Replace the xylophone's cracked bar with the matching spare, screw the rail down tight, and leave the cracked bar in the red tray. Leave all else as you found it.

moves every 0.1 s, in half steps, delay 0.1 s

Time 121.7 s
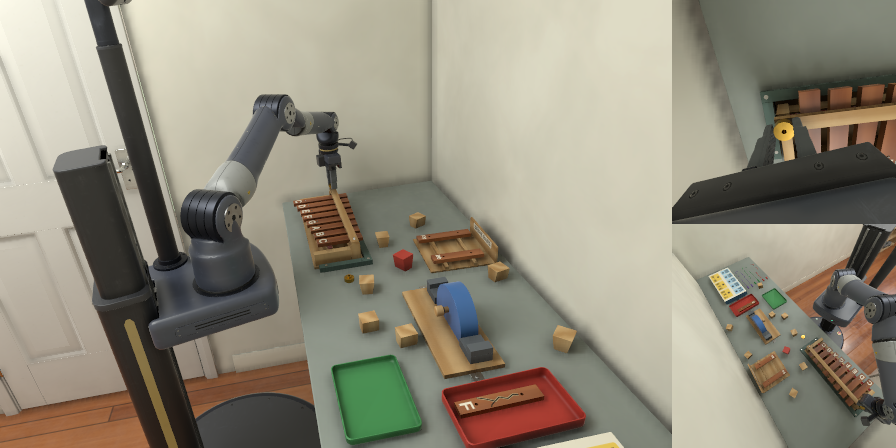C527 R482665647500600500523500403026e452577573

R498498498500610500500
R498498498500610498500
R498498498500610498500
R498498498500610500500
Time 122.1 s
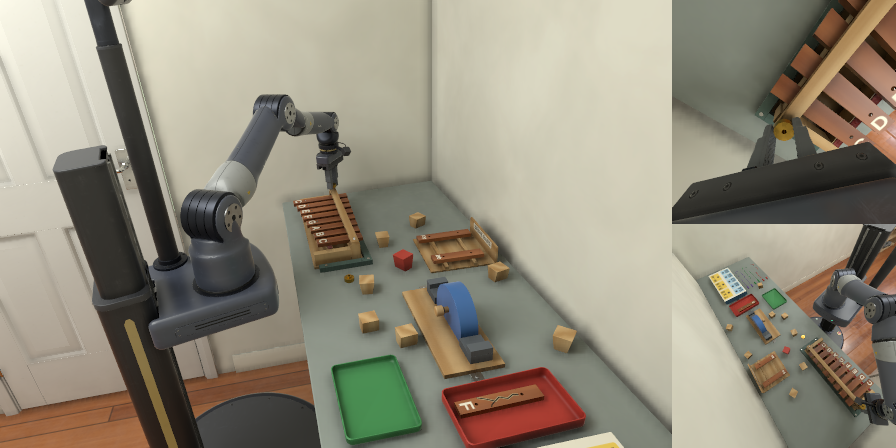C527 R482665647500600500444500417026e452577573

R498498498500610500500
R498498498500608498500
R498498498500600498500
R498498498500566500500
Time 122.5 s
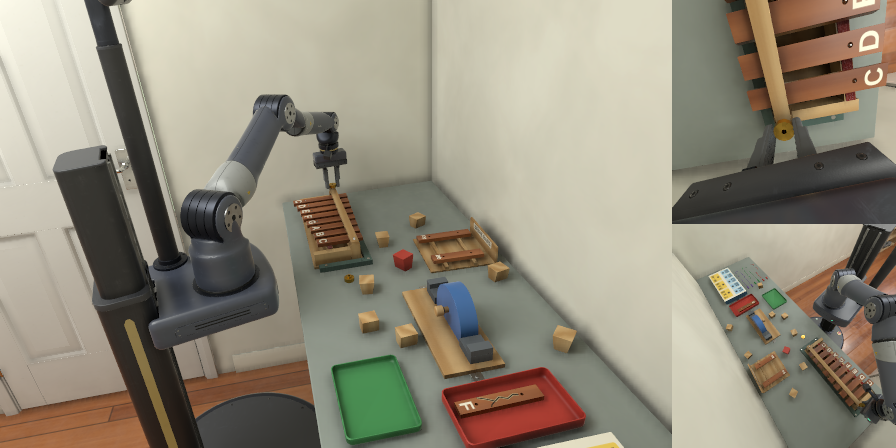C527 R482665647500600500401500484026e452577573

hold
hold
hold
R498500498500454500514
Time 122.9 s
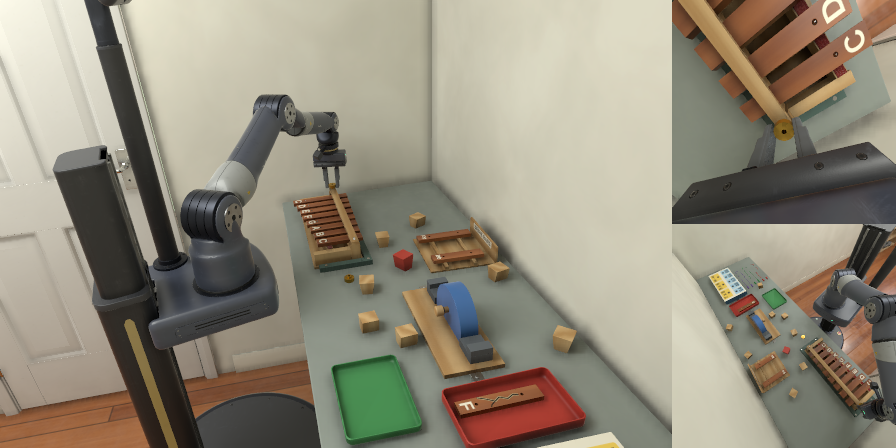C527 R482665647500600500401500513026e452578573

R498500498500408500500
R498500498500392500500
R500498498500392500500
R500496498500392500500
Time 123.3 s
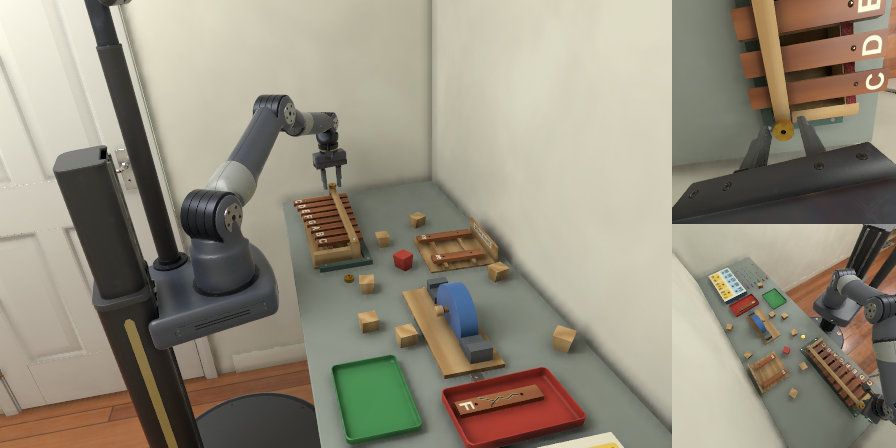C527 R482665647500600500408500460040e452578573

R498496498500392502500
R498498498500390502500
R500498498500390500500
R500498498500392500500
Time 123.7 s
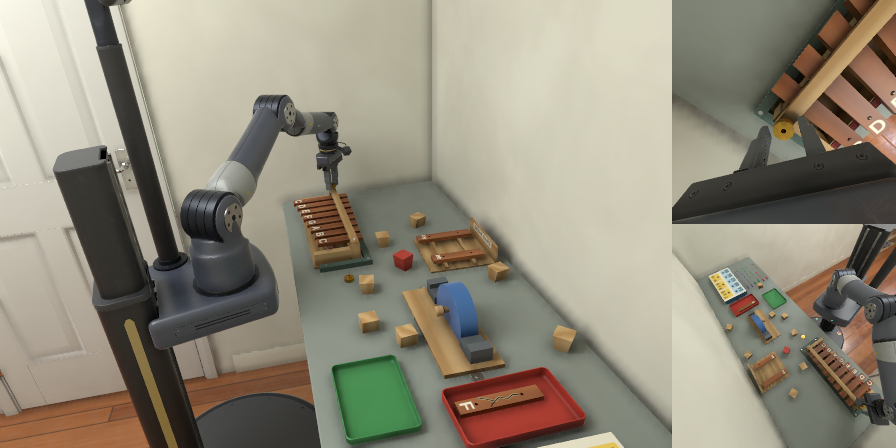C527 R482665647500600500467500406040e452578573

R498498498500392502500
R499498496500394502500
R499498496500392500500
R498498498500388500500
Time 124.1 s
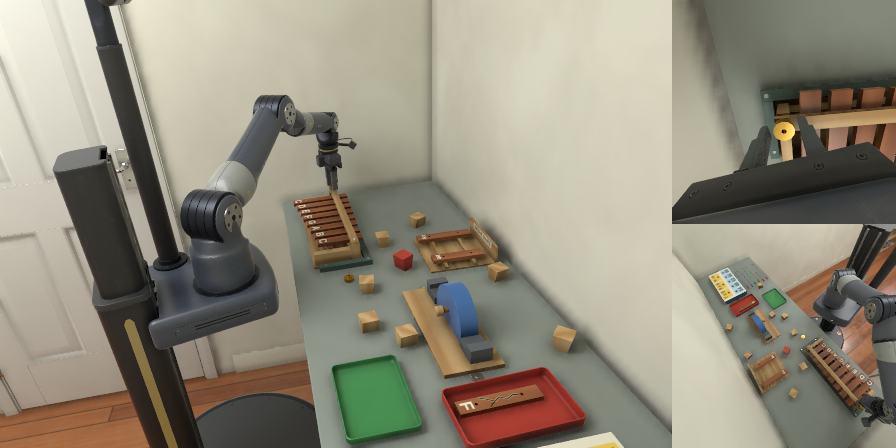C527 R482665647500600500545500411040e452578573

R498498498500392502500
R500498498500390502500
R500498498500392500500
R498498498500392500500
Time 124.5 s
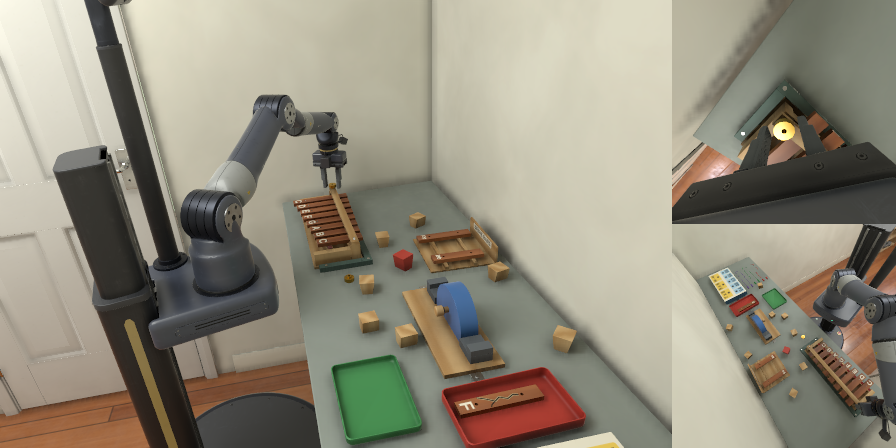C527 R482665647500600500597500474040e452578573

R498498498500388500500
R498498498500392502500
R498498498500394502500
R500498498500392500500
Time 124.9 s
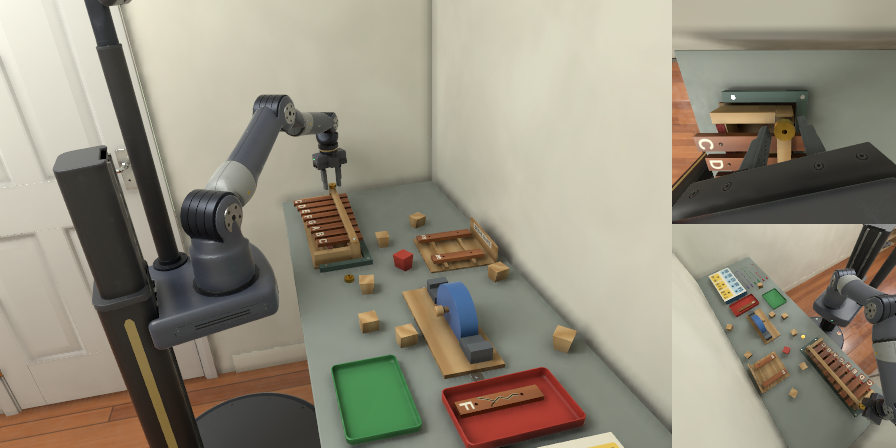C527 R482665647500600500585500553040e452578573

R500498498502390500500
R498498498500388500500
R498498498500392500500
R498498498500390502500
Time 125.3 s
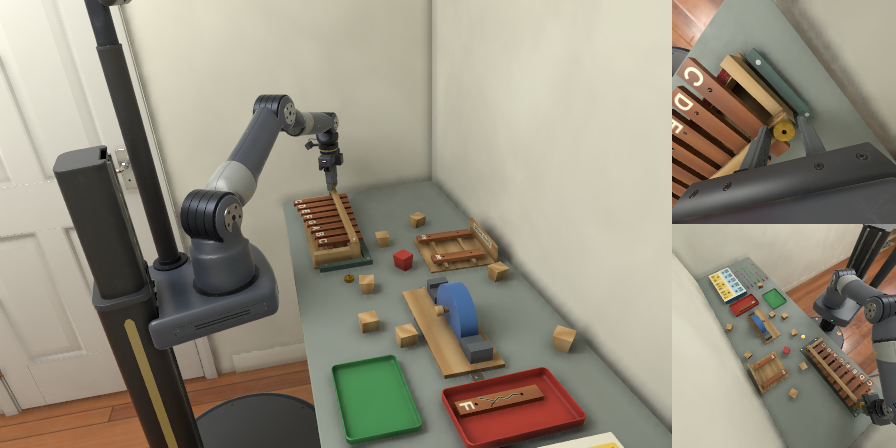C527 R482665647500600500519500598040e452578573

R501496496500390502500
R500498498500390500500
R498498498502400500479
R498498498500436500500
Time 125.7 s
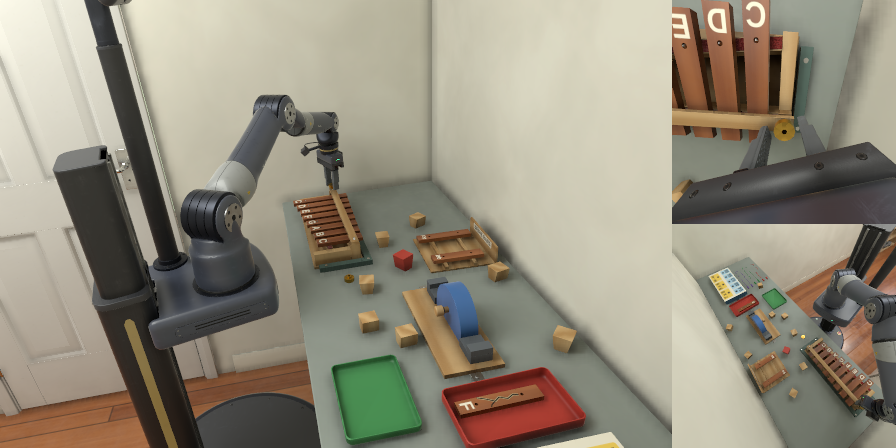C527 R482665647500600500441500581040e452578573

R500498498500488500500
R498498498500542500500
R498498498500588500500
R498498498500606498500
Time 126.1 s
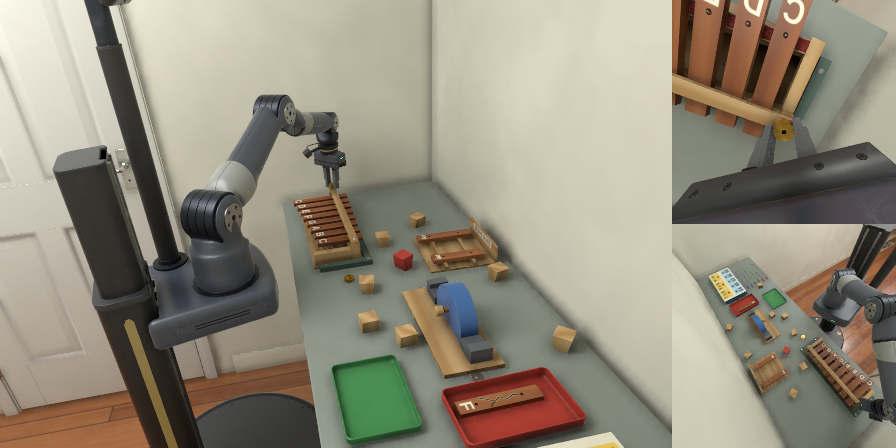C527 R482665647500600500430500572027e452578573

R500498498500608498500
R500498498500608500500
R500498498500610500500
R500498498500608498500
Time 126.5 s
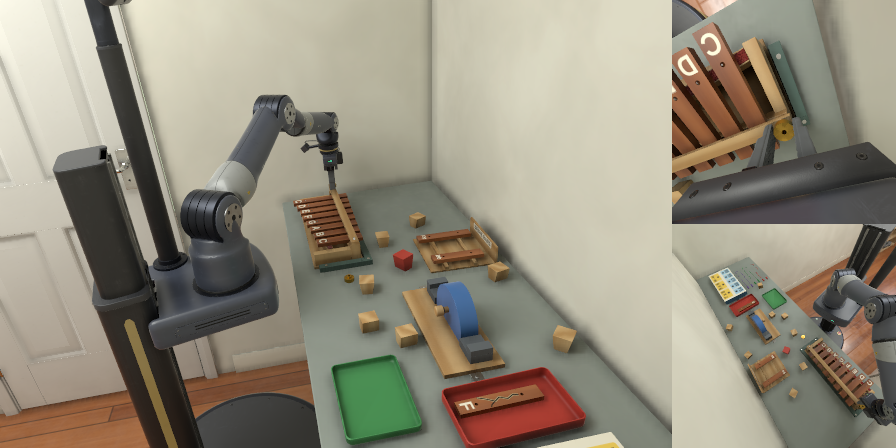C527 R482665647500600500504500600027e452578573

R498498498500610498500
R499498496500608498500
R499498496500610498500
R499498496500610500500
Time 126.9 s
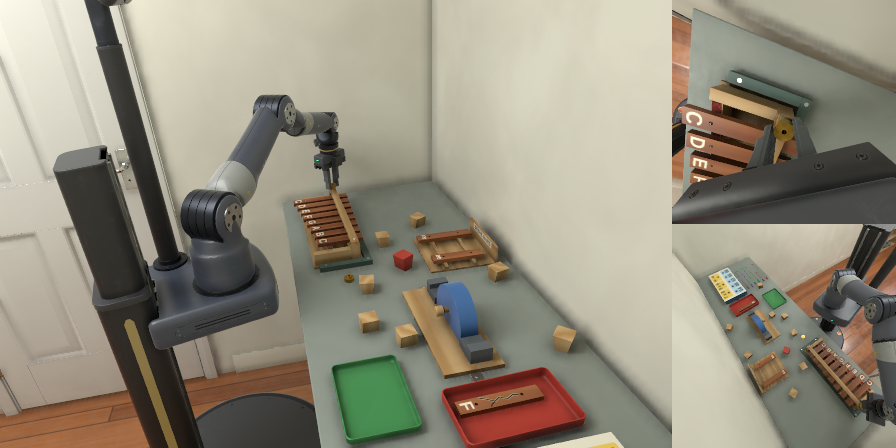C527 R482665647500600500576500565027e452578573

R499498496500610500500
R499498496500608498500
R499498496500610498500
R499498496500608500500
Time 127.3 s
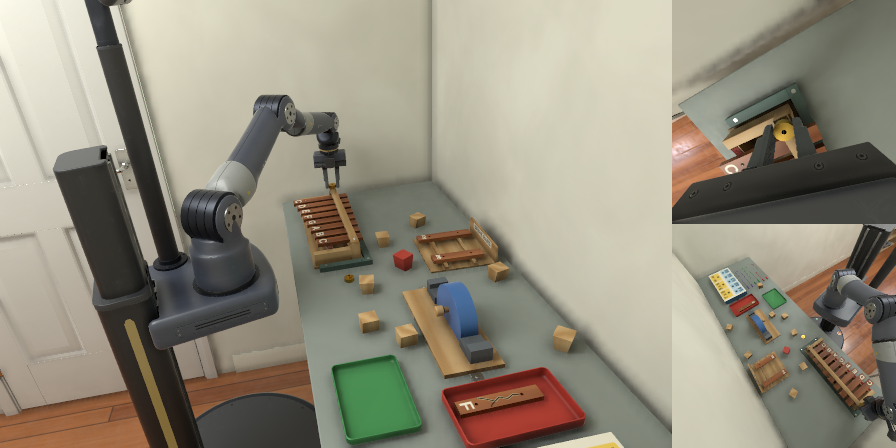C527 R482665647500600500599500488027e452578573

R499498496500608500500
R499498496498610500500
R499498496500612500500
R496498497500610498500
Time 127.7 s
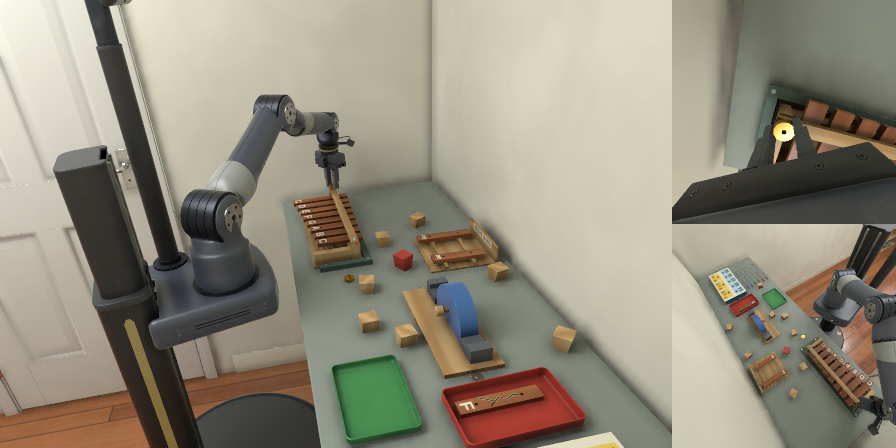C527 R482665647500600500560500420027e452578573

R496498497498608498500
R496498497500610500500
R498498498500610500500
R498498498500608500500
